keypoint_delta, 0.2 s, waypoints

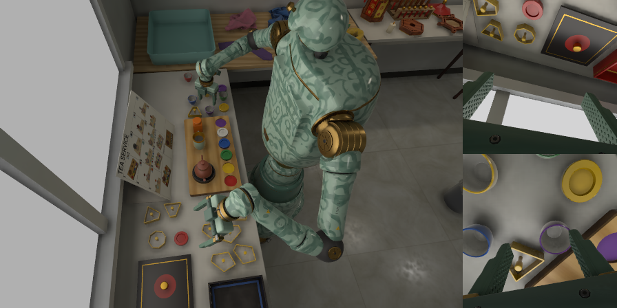R -83 1015 957, 0 100 0, 90 0 -44, 70. L -63 825 237, -63 77 -14, 22 0 -98, 110. Base. Camera 1095, 4 85 53, 100 -4 0

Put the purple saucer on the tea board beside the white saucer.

R499500500 L499500500 B508538441
